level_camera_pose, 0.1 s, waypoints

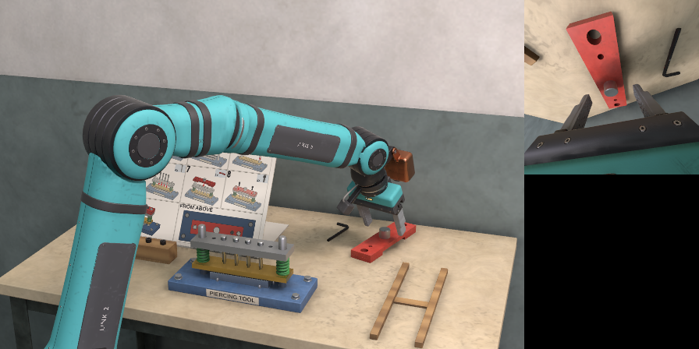R 260 725 1630, 28 89 36, -78 0 62, 74. Camera 776, 0 35 94, 100 1 0
R565681657528589536422500562074

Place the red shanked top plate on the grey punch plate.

R565684657528589536422500562075
